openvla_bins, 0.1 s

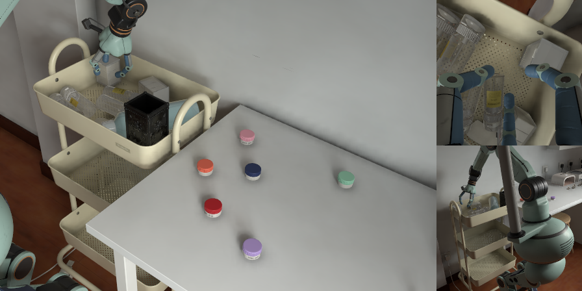R -322 -226 1482, -38 57 73, 67 -38 64, 52, tips 0 -33 147, 30 17 146, -30 17 147. Base. Camera 821, 6 -78 -62

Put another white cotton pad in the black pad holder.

127 134 121 128 123 113 62 128 126 128 127 128 128 128 128 128 128 128 128
